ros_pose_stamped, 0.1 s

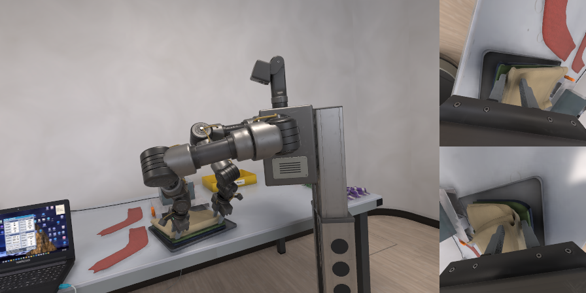R 378 -106 59, 37 -38 -85, -58 62 -53, 36. L 540 43 60, 37 -39 -84, 58 -61 54, 30. Base. Camera 121 1061 545, 17 -98 -12, -98 -16 -11
right_pose: {position: {x: 0.3784, y: -0.1060, z: 0.0590}, orientation: {x: -0.354, y: 0.893, z: -0.256, w: 0.103}}
right_gripper: {position: 0.0363}
left_pose: {position: {x: 0.5403, y: 0.0433, z: 0.0596}, orientation: {x: 0.891, y: 0.357, z: 0.102, w: 0.260}}
left_gripper: {position: 0.0298}
base: {forward: 0.0000, left: 0.0000, turn_left: 0.000}

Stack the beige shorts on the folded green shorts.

right_pose: {position: {x: 0.3803, y: -0.1085, z: 0.0669}, orientation: {x: -0.354, y: 0.894, z: -0.255, w: 0.102}}
right_gripper: {position: 0.0384}
left_pose: {position: {x: 0.5422, y: 0.0408, z: 0.0664}, orientation: {x: 0.892, y: 0.356, z: 0.102, w: 0.257}}
left_gripper: {position: 0.0383}
base: {forward: -0.0001, left: 0.0000, turn_left: 0.000}
